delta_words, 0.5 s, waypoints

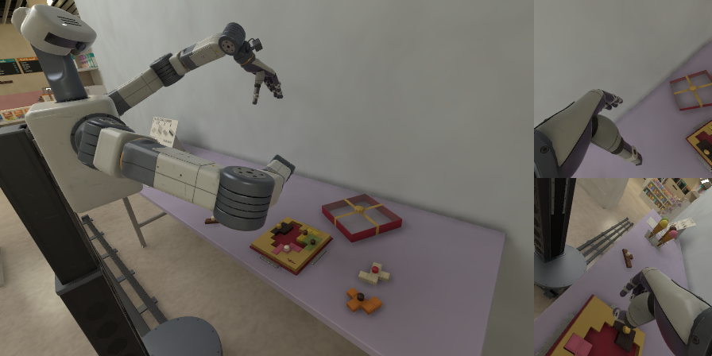R -85 505 746, 0 100 0, -79 0 61, 13, tips 15 27 124, 15 67 126, 6 43 74, -10 40 66, -22 39 60. L -12 138 955, 0 100 0, -78 0 -63, 96, tips 15 12 123, 21 -106 124, 4 -106 125, -13 -107 122, -28 -104 102. Base. Camera 622, -5 43 90, 99 11 0

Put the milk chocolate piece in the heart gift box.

R left 156 down 41 away 122 ccw 30t500499500i500500500m500500499r500500499l500500500 L right 0t500500500 B500500500
